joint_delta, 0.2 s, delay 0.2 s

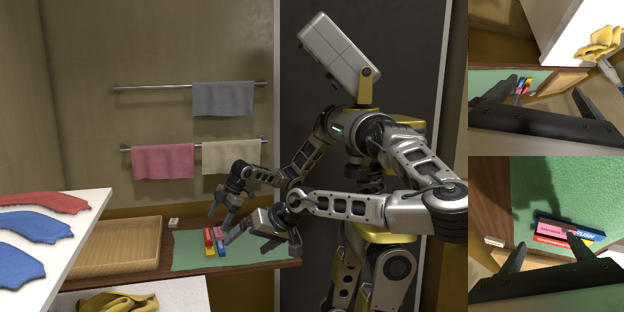R joints 28 17 -38 101 17 -89 3, 502 -102 72, 46 7 -89, -55 81 -22, 79. L joints 8 79 -29 132 50 -39 -16, 409 239 154, 61 -38 -70, 79 41 46, 110. Torso joints 487. Base. Camera 438 1022 571, 0 -97 -23, -100 1 -3

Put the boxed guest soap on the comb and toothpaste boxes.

R565516466443554484366497 B500500500
